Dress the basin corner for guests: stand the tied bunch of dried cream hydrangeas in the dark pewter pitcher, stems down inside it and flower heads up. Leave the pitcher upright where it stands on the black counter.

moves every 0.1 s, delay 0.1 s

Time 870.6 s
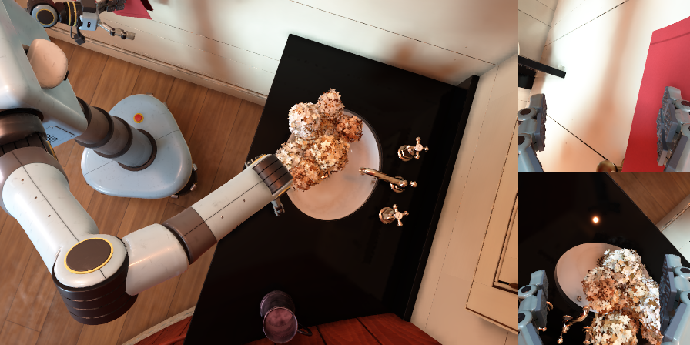C584 R506731267499600501456499590104e449633229 L407779396582555517467520592104e294741342

hold
R498504495500499500500 L500503497500503501500
R495510487501497500500 L501508493501507503500
R491519480501494500500 L502514487503511504500
R489527476502492499500 L503517483504515505500
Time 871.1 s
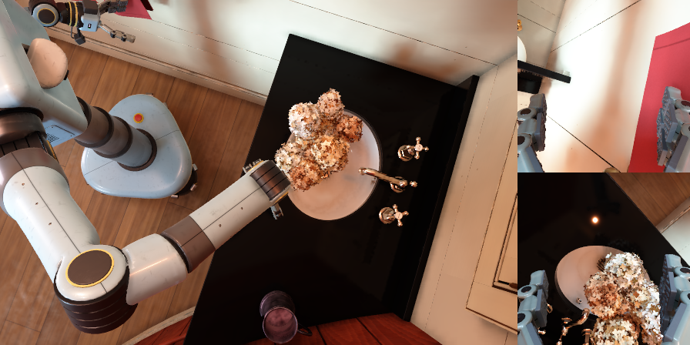C584 R505733264499600502453498588104e448636225 L407781394581557512473519594104e293742344

R489534479502491497500 L503518482503517506500
R490538485503491496500 L501517483503517506500
R491540495503491494500 L500517483503517505500
R494542507504491491500e482582474 L500516482503517504500
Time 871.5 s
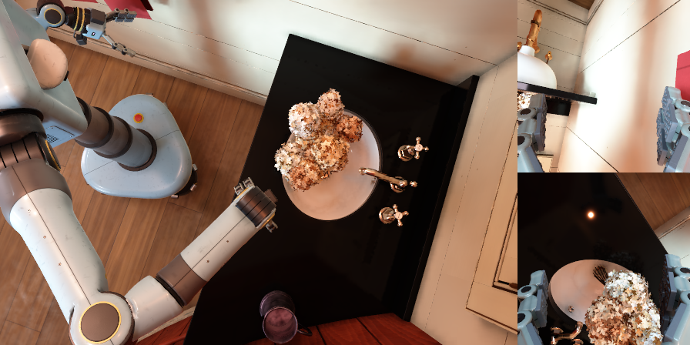C584 R501748256504600506442497581104e442659207 L408789386578563496495513599104e295746348

R497540519504492488500e482588486 L499515483503518503500
R500533530504493486500e481597498 L498514484503518503500
R503524539505496485500 L496514484503519502500
R506515544505498485500 L496512484503519501500
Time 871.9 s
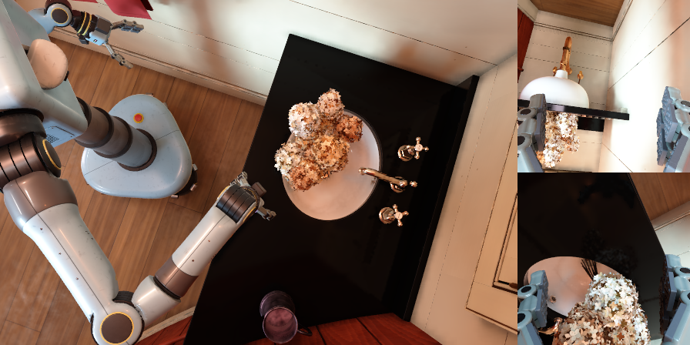C584 R500763265520597514433503574104e434696200 L407795379572567480520508598104e297749352

R507508547505501485500 L495512485503519501500
R507500548506503486500 L495510486502519501500
R507494547507505486500 L494509486502519500500
R506488546507506487500 L493508487502519499500
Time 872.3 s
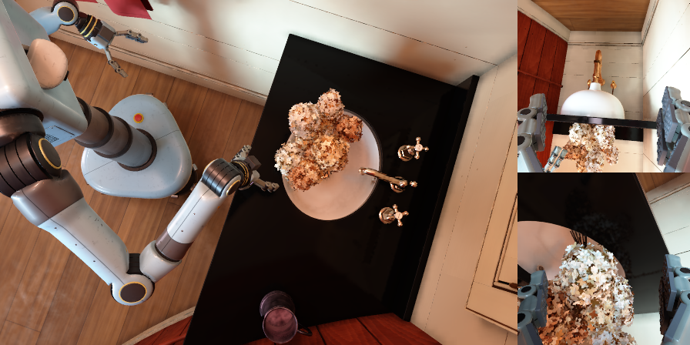C584 R504765284540589520436511576104e429731214 L405800373563569464546505589104e299752356

R504483544507508488500 L492508488501519499500
R503478541507509489500 L492507489501519498500
R501474538508511490500 L493506490501517498500
R499472534508512492500 L493504492501514498500
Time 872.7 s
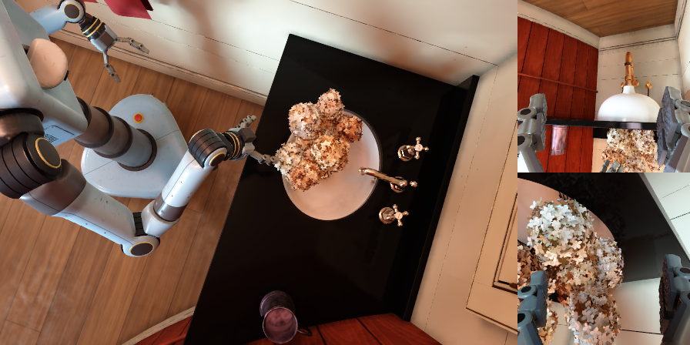C584 R506757302557579523448513584104e426753238 L402803368553568449568501573104e300755361

R497472530508512494500 L495502494500510499500
R495474526508511495500 L497501498500505499500
R494478520507509497500
R494483513505507498500
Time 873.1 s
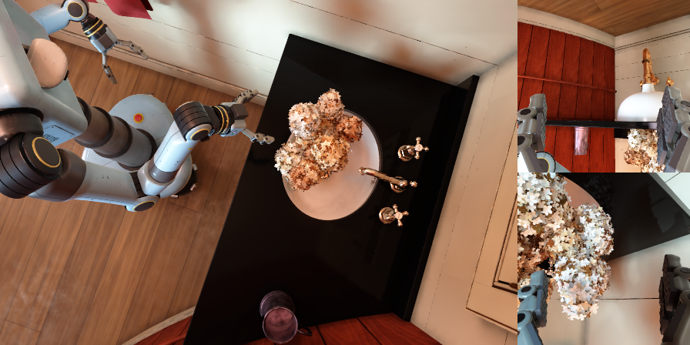C584 R505746314567571522464506593104e422762267 L400804366548567444576499565104e302756364

R496488508503505499500
hold
hold
L500499499
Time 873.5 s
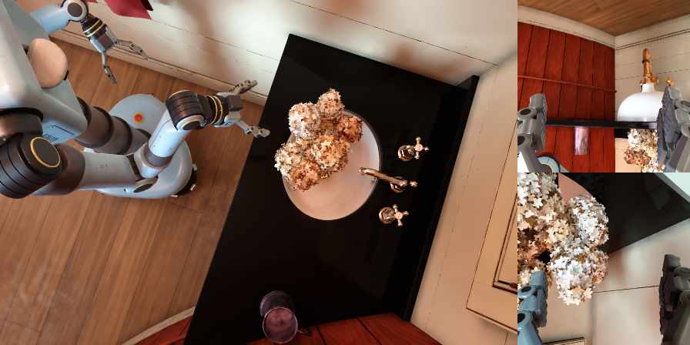C584 R503741317569570520469503595104e420763279 L400804366548567444576500565104e302756364

hold
R502500500500501499500
R506502500501503496500
R510505499501506492500
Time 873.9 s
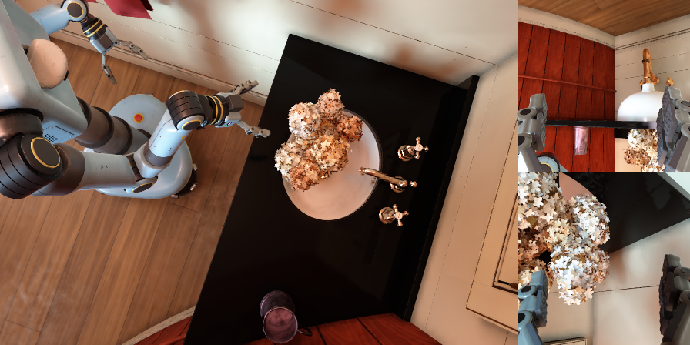C584 R504742316570569520470503595104e420763279 L400804366548567444576500565104e302756364

R513507497501508490500 L500500500
R515508497500510488500
R518509496500511486500
R519509496501512485500
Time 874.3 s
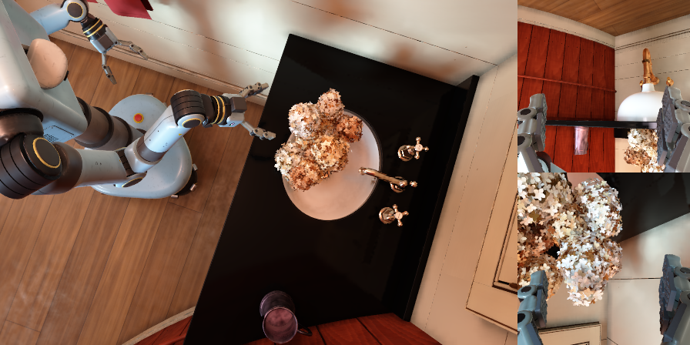C584 R510745315581558511483505598104e412765283 L400804366548567444576500565104e302756364

R519509496501512484500
R521510496501512484500
R525512496500512484500
R529512495500511486500
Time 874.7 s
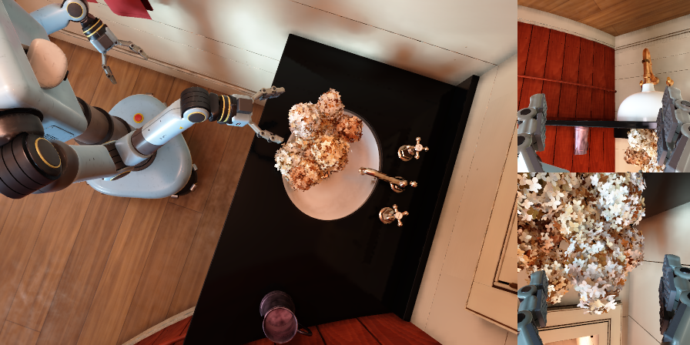C584 R519749313592539496502505600104e403766288 L400804366548567444576500565104e302756364

R530511496500507491500
R529508496500503495500
R526507496
R521505497
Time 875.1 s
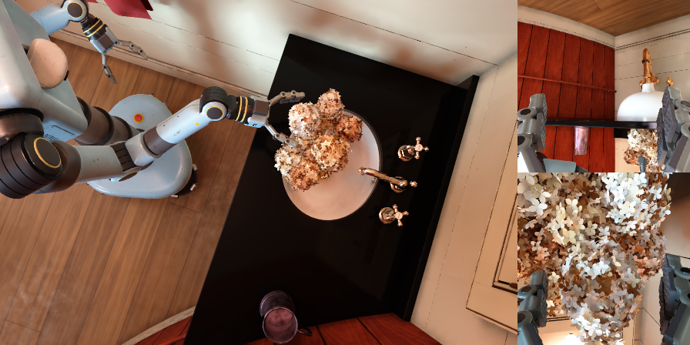C584 R531753312595528488511505599104e408765287 L400804366548567444576500565104e302756364

R515504498
R509502499
R504501499
hold
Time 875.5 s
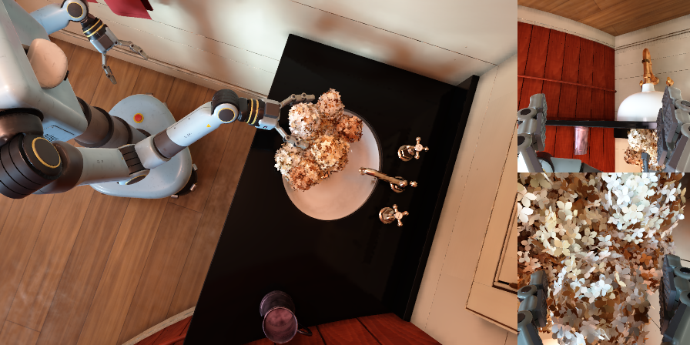C584 R537755311595528488511505599104e414764285 L400804366548567444576500565104e302756364

hold
R500500500500500500475
hold
hold
hold
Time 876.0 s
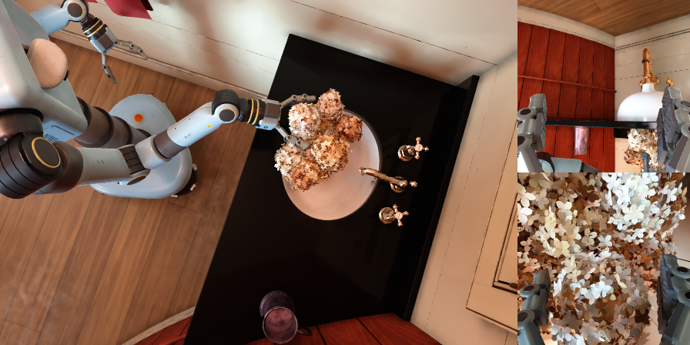C584 R537755311595528488511505599095e414764285 L400804366548567444576500565104e302756364

hold
hold
hold
hold
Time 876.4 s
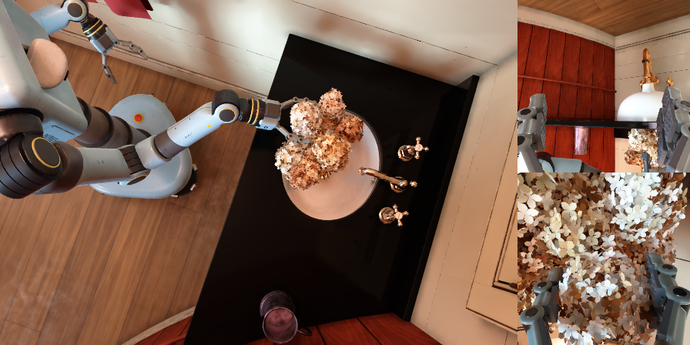C584 R537755311595528488511505599080e414764285 L400804366548567444576500565104e302756364

R500499500500501500494
hold
R500499500500500500500
hold
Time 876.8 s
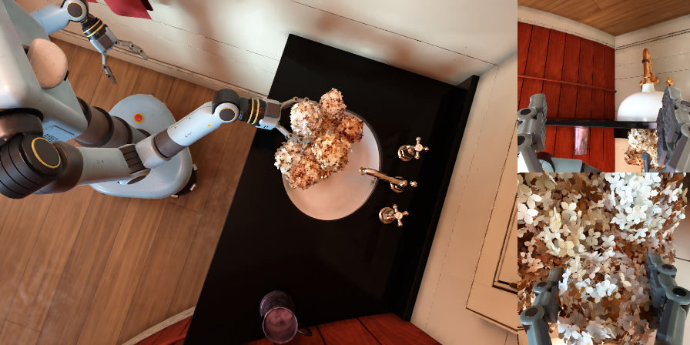C584 R537755311595528487512505599079e415764285 L400804366548567444576500565104e302756364

R499500499
hold
hold
R500500500
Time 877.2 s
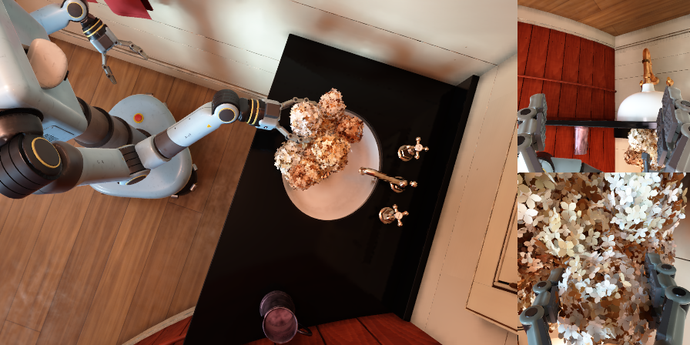C584 R537755311595528488511505599079e414764285 L400804366548567444576500565104e302756364

hold
R500499500 L500499500
R500496500e500496500 L500496500e501497501
R500490500e500490500 L500491500e501492501
R500484500e500485500 L500485500e501486501
R500480500e500481500 L499481500e500482501
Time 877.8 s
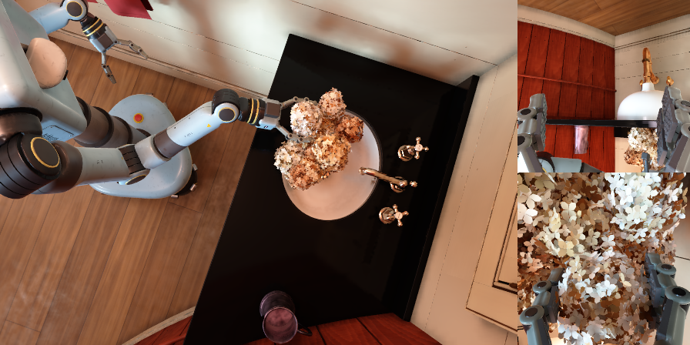C584 R537753311595528488511505599078e414762285 L400802366548567444576500565104e302754364

R500476500e500479500 L499477500e500480500
R500472500e501478501 L500473500e500479500
R499475500e500478500 L500475500e501479500
R499476500e500478500 L500476500e501479500
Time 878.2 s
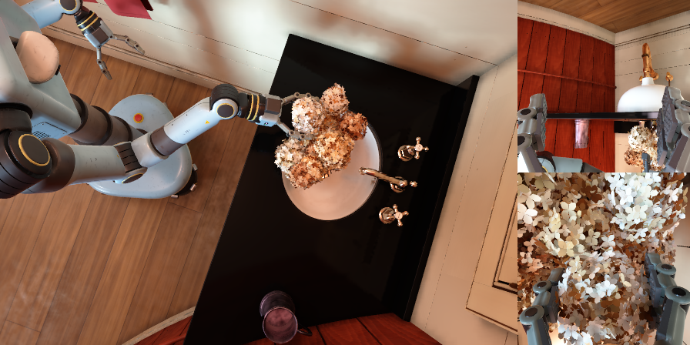C584 R537744311595528488511505599078e415754285 L400793366548567444576500565104e302746364

R500480500e499479500 L500480500e501479500
R500479500e500479500 L500479500e501479500
R500479500e500479500 L500479500e500479500
R500479500e500479500 L500479500e500479500
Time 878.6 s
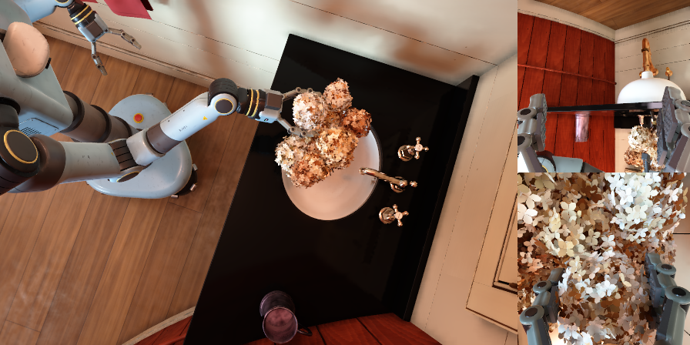C584 R537734311595528488511505599078e415745285 L400783366548567444576500565104e302737364

R500478500e500479500 L499479500e500479500
R499478500e499479500 L500479500e500479500
R499478500e500479500 L500478500e501479500
R500479500e499479500 L500479500e501479500
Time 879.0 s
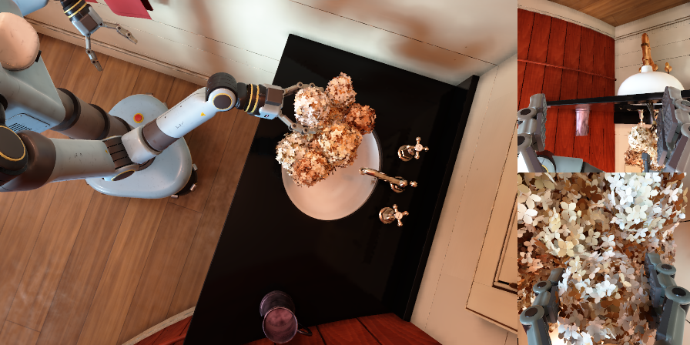C584 R537725311595528488511505599078e415736285 L400774366548567444576500565104e301729364

R500478500e500479500 L500478500e500479500
R500479500e500479499 L499480499e500479500
R500479500e500479499 L499479499e500479500
R500479500e500479499 L500479500e501479501
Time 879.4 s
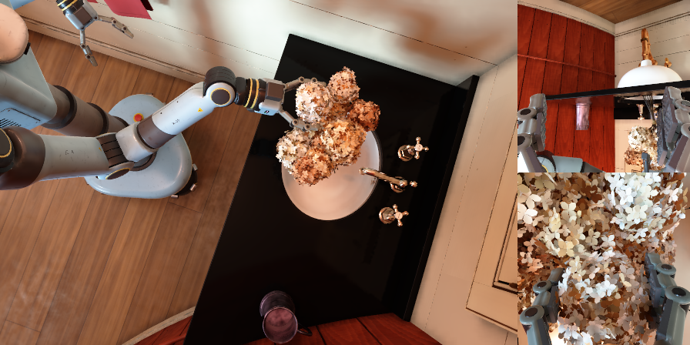C584 R537717311595528488511505599078e415727285 L400766366548567444576500565104e302720364

R499479500e499479500 L500479500e501479501
R499479500e499479500 L500479500e501479501
R500479500e500479500 L500479500e500479501
R500478500e500479500 L500478500e501479501
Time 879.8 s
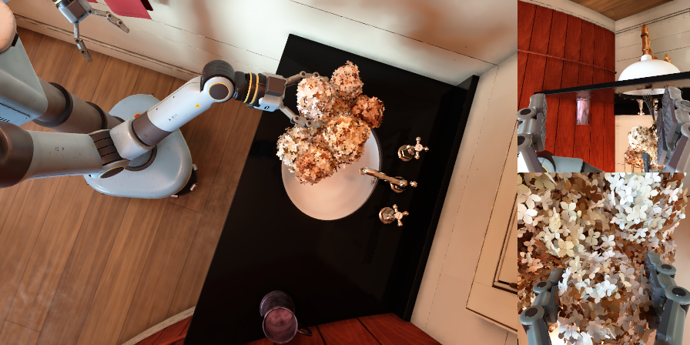C584 R537708311595528488511505599078e415718285 L400757366548567444576500565104e302711364

R500478500e500479499 L500479500e500479501
R499479500e499479499 L499480500e500479501
R499483500e499479499 L499483500e501479501
R500488500e498483499 L499488500e501483500
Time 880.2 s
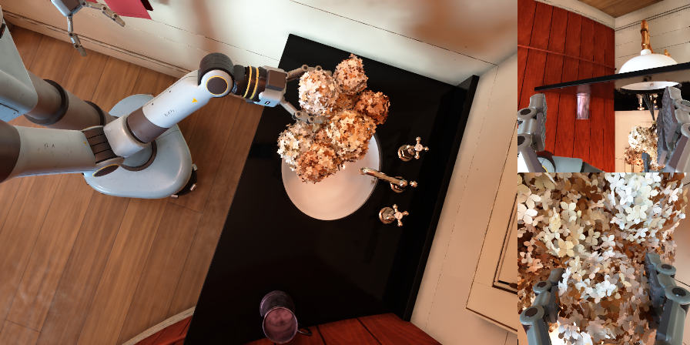C584 R537699311595528488511505599078e415709285 L400748366548567444576500565104e302702364

R500493500e499490499 L500493500e501490500
hold
hold
hold
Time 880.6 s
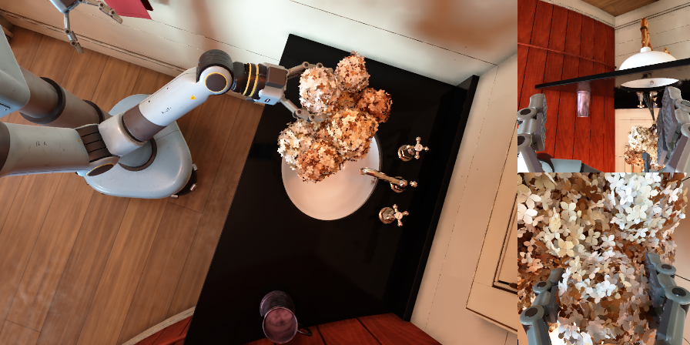C584 R537696311595528488511505599078e414704285 L400745366548567444576500565104e302697364

hold
hold
R500490498
R500480497
R501471494500502500500
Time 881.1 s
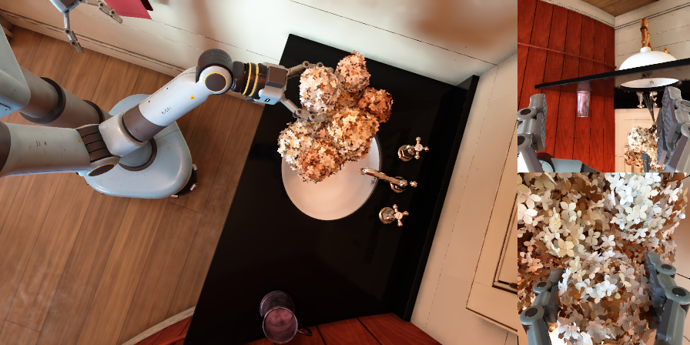C584 R537694310595528488511505599078e415704285 L400745366548567444576500565104e302698364

R502466489501504500500
R503461481501506501500
R504457472501508502500
R505459464502511502500
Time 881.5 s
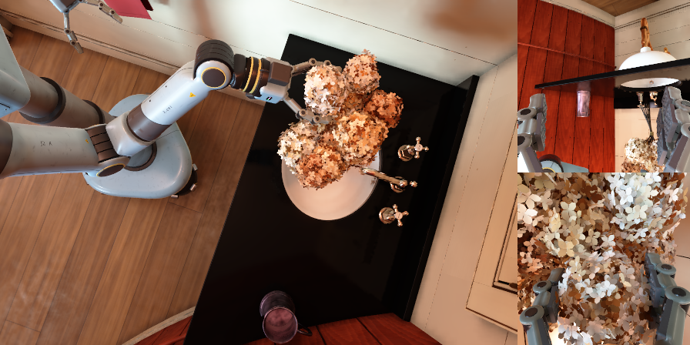C584 R538679305594530483517504598078e421703284 L400745366548567444576500565104e302698364

R506464458502512502500
R505470454501513503500
R504474450501513503500
R503478448501513503500
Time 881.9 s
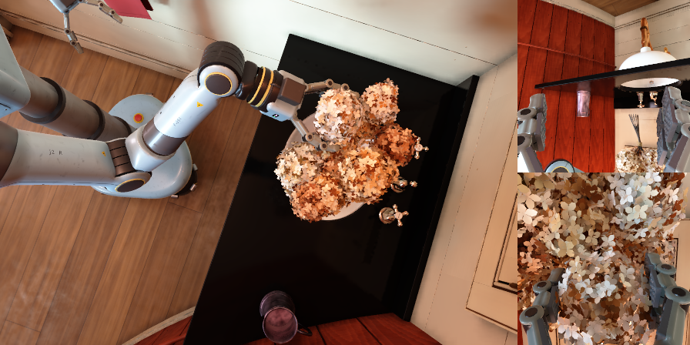C584 R540666287588534468533502594078e434697276 L400745366548567444576500565104e302698364

R502481447501513503500
R501485446500513503500
R500488446500512503500
R499491446499512503500
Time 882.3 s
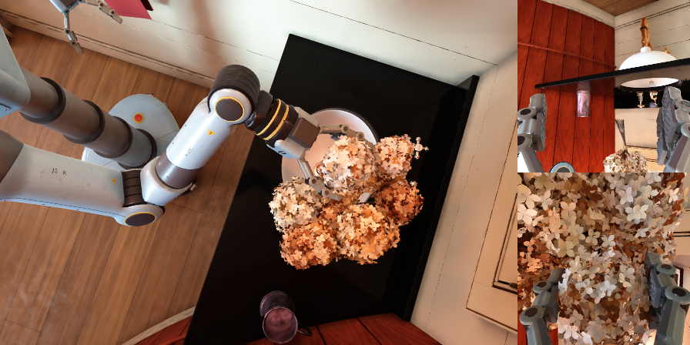C584 R540659265580538454549503587078e444689259 L400745366548567444576500565104e302698364

R497494445499512503500
R496496445499512502500
R494497445499511502500
R492499445498512502500
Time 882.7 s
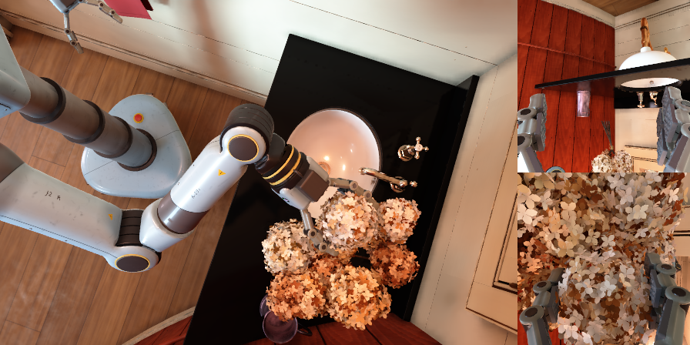C584 R539657242570541441563505578078e446679239 L400745366548567444576500565104e302698364

R490501446497512501500
R488502452497511500500
R487503459497510499500
R488503467497509499500
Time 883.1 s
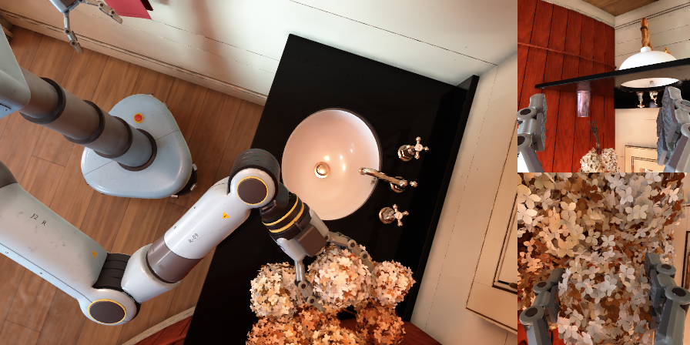C584 R535658221559539429574509566078e442667220 L400745366548567444576500565104e302698364

R489503473497508499500
R491502481498506499500
R493502487499504499500
R496501493499503500500
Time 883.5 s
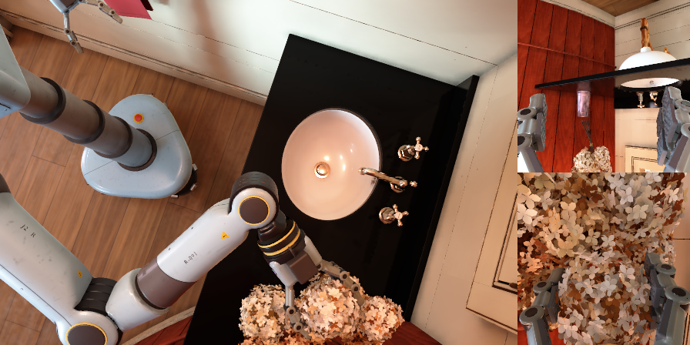C584 R531660211552536422581509558078e438659211 L400745366548567444576500565104e302698364

hold
hold
hold
R496502501
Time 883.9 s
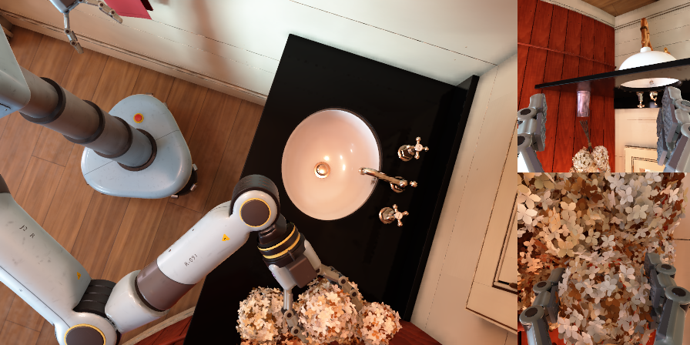C584 R530660209550535421582510557078e438659210 L400745366548567444576500565104e302698364

R493505501
R493508501
R494510501
R497512502
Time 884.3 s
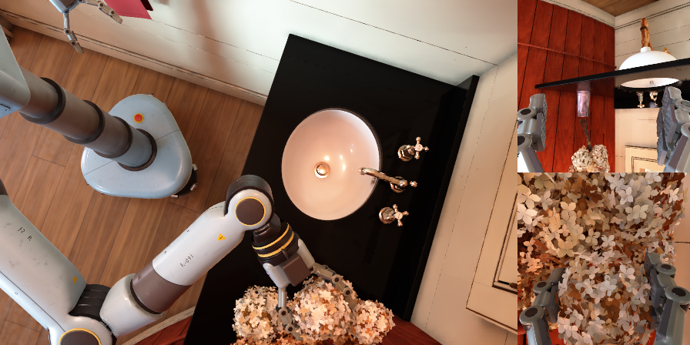C584 R528663210550535421582510557078e436658209 L400745366548567444576500565104e302698364

R498513501
R498514500
R496514498500500499500
R493514496501502497500
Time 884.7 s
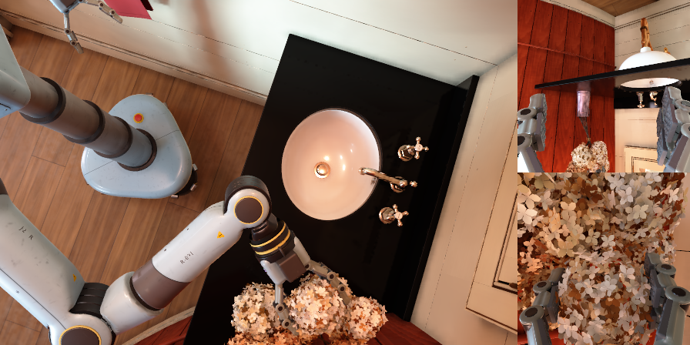C584 R527668210550535421582510557078e435660209 L400745366548567444576500565104e302698364

R489515494501503495500
R486517494501503495500
R485520493501503495500
R485525492502502495500
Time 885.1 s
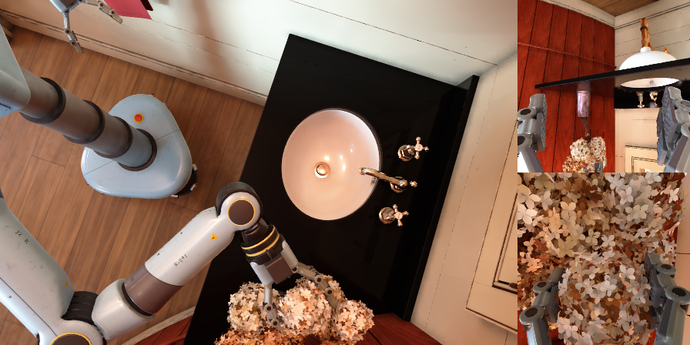C584 R522676208550533420584503554078e431659206 L400745366548567444576500565104e302698364

R487528492502501496500
R489530493501499498500
R491532494501496499500
R491532494501494499500
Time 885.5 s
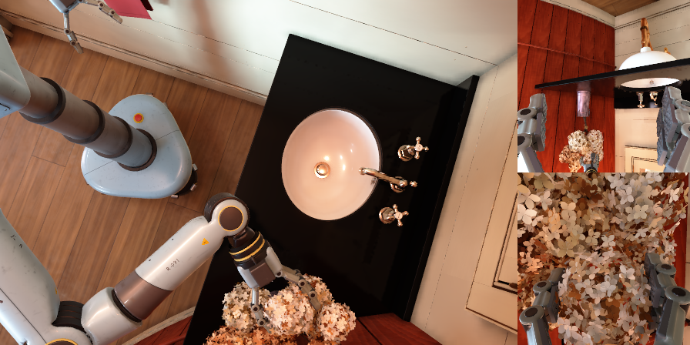C584 R517688205551532420584498554078e426657202 L400745366548567444576500565104e302698364

R492531494502493500500
R498527492502493502500
R504522491502494504500
R506516491503495504500
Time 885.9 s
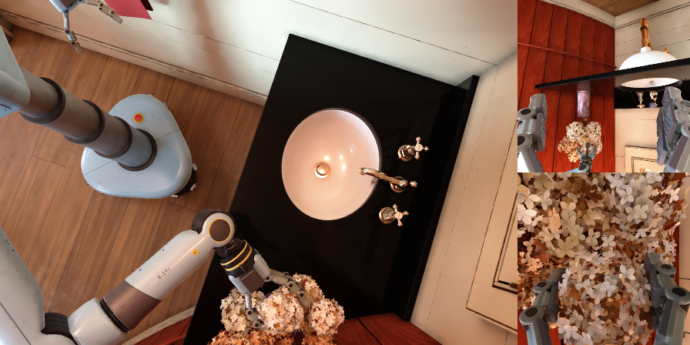C584 R515700201559534427579497562078e422654199 L400745366548567444576500565104e302698364

R506511493503496504500
R504507495
R502504496501499502500
R502503496
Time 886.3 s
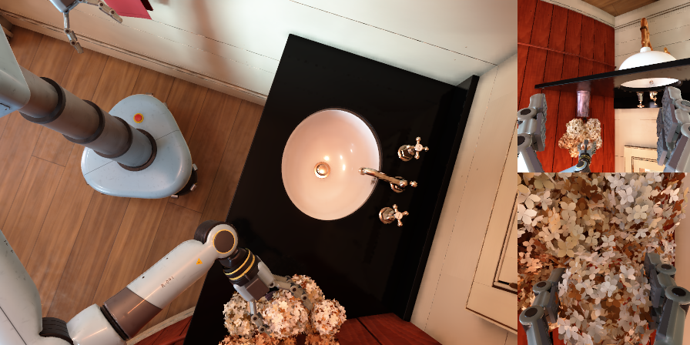C584 R517705199560539430576498565078e422651198 L400745366548567444576500565104e302698364

hold
hold
hold
R500500499500500500500
hold
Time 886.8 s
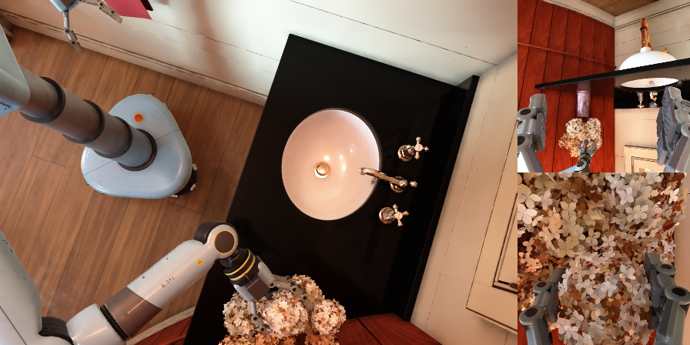C584 R517705199560539430576498565078e422651198 L400745366548567444576500565104e302698364

R500500498
hold
R500499500
hold
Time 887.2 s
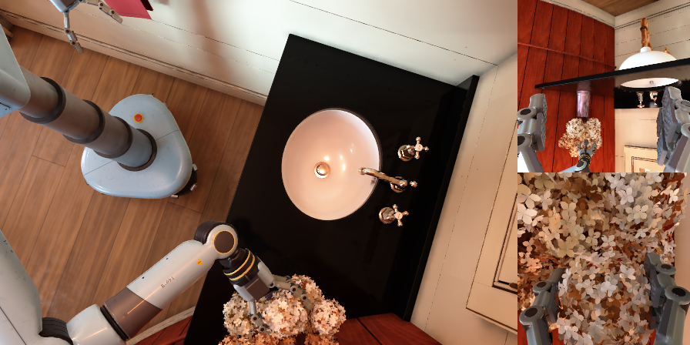C584 R517705199560539430576498565078e422651198 L400745366548567444576500565104e302698364

hold
hold
hold
hold
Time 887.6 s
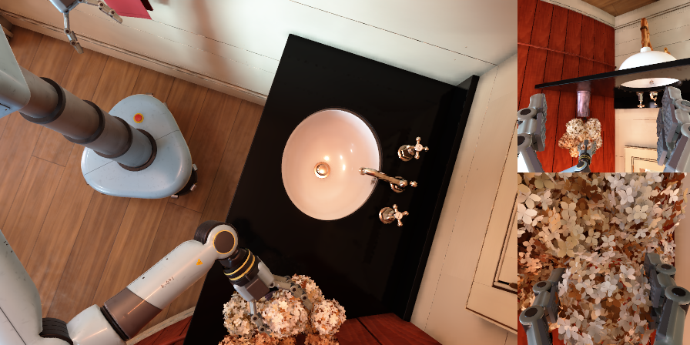C584 R517705199560540430576498565078e422651198 L400745366548567444576500565104e302698364

hold
hold
R500500501500500500523
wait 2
R499499500
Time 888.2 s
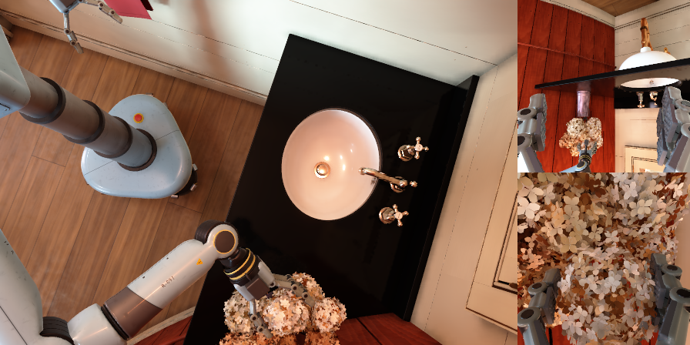C584 R517705200560540430576498565093e422652198 L400745366548567444576500565104e302698364

hold
hold
hold
R497498502499499499500
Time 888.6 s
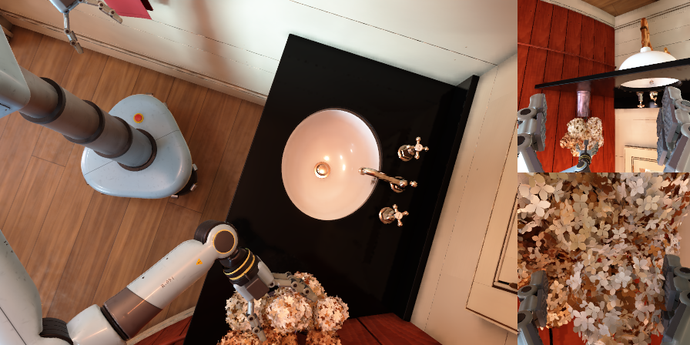C584 R517705200560540430576498565104e422651198 L400745366548567444576500565104e302698364

R494496505498499498500
R488492512496499497500
R483489519496500496500
R476487526496500496500
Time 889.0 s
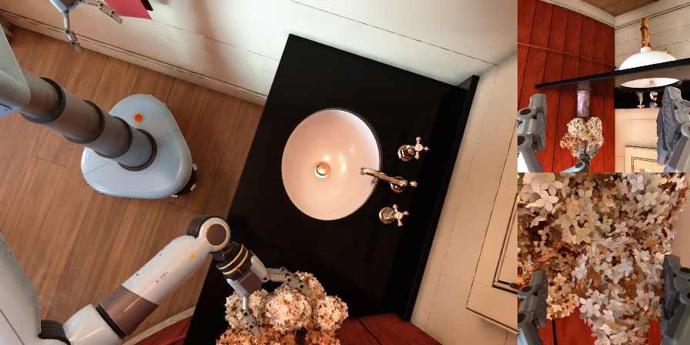C584 R514703203562535430575498566104e421650197 L400745366548567444576500565104e302698364

R471488531498499497500
R467490534500498499500
R467493534503498500500
R470496531504498501500
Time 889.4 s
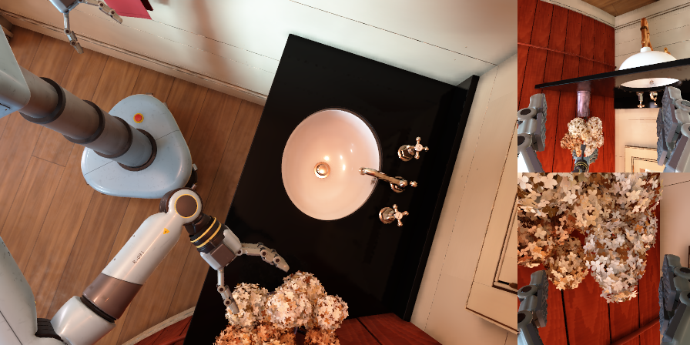C584 R502698216565532431574497568104e418653197 L400745366548567444576500565104e302698364

R474498526504498501500
R480499520503498501500
R486499514
R492499508501500500500
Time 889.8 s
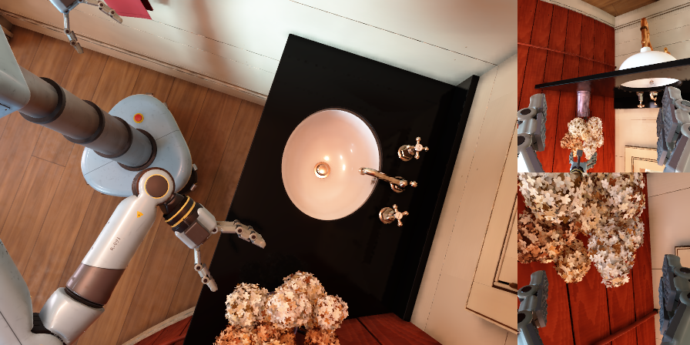C584 R492697227567536435571494570104e413658198 L400745366548567444576500565104e302698364

hold
hold
hold
hold
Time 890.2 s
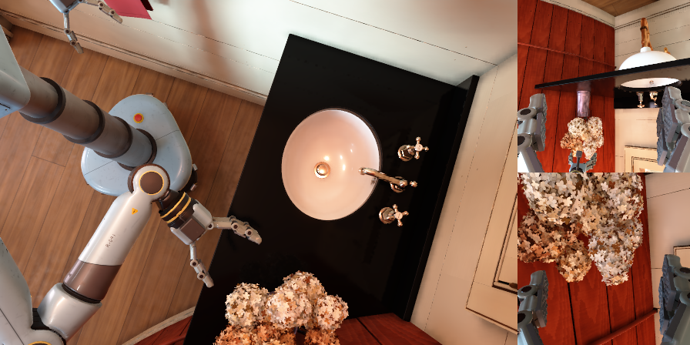C584 R491697228566537435572494569104e411662199 L400745366548567444576500565104e302698364

hold
hold
hold
hold
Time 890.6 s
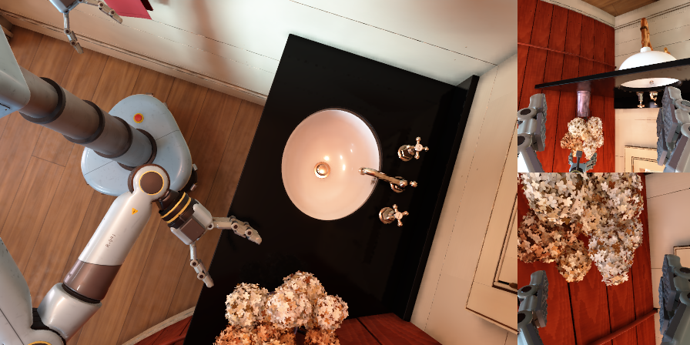C584 R491697228566537435572494569104e411662199 L400745366548567444576500565104e302698364

hold
hold
hold
hold
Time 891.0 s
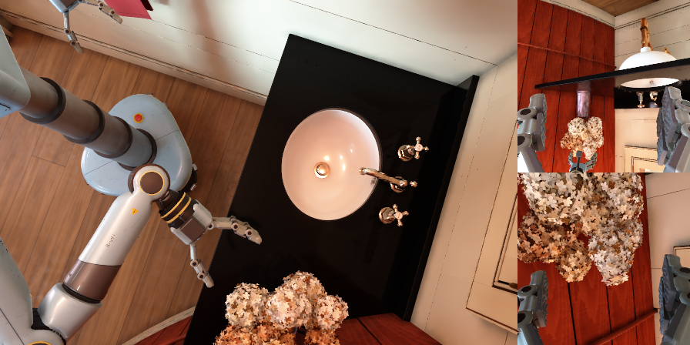C584 R491697228566537435572494569104e411662199 L400745366548567444576500565104e302698364

done
